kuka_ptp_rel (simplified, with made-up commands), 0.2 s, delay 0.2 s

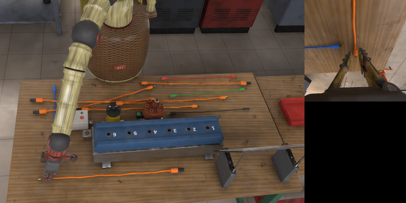R joints 24 65 24 44 -23 42 87, 720 -391 869, -2 -28 -96, 100 -8 0, 24. Torso joints 411. Base. Camera 1424 -221 2262, -59 21 -78, 20 97 11

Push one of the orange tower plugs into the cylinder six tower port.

PTP_REL {A1 -0.02, A2 0.63, A3 -0.13, A4 -0.42, A5 -0.03, A6 -0.06, A7 0.06}
GRIP(23.9)
